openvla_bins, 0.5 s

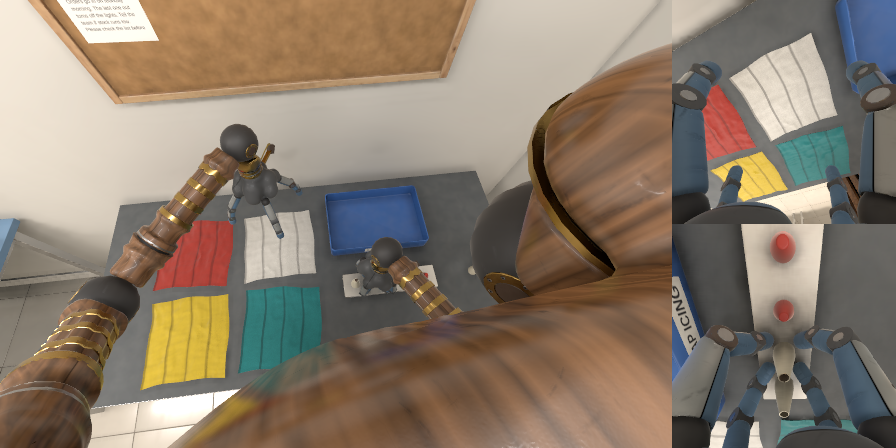R 132 197 1016, 0 43 90, -63 70 -34, 45, tips 0 -32 179, 31 -1 179, 0 32 179, -31 0 179. L -217 -58 909, 0 44 90, 89 -41 20, 195, tips 0 110 179, 110 0 179, 0 -110 179, -110 0 179. Base. Head -28 64. Camera 1860, 0 -43 -90

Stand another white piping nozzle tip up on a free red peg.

128 127 126 128 128 128 71 128 128 128 128 128 128 128 128 128 128 128 128 128 128 128 128 128 128 255 128 128 128 128 128 128 128 128 128 128 128 128 128 128 128 128 128
